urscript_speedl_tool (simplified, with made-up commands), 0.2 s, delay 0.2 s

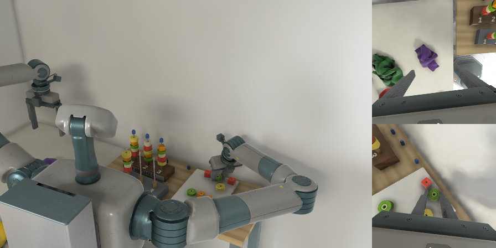R 144 1059 1445, -17 86 48, 94 0 33, 37. L -556 860 1491, 0 100 0, 92 0 -40, 128. Base. Camera 1090, 0 49 87, 100 -1 0

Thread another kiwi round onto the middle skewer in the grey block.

right: speedl(in_tool([0.099, -0.032, -0.157, -0.13, -0.01, 0.23]), a=5)
right: rq_move(187)
left: speedl(in_tool([0.000, 0.000, 0.000, 0.00, 0.00, 0.00]), a=5)
left: rq_move(0)
set_base([0.000, 0.000, 0.00])
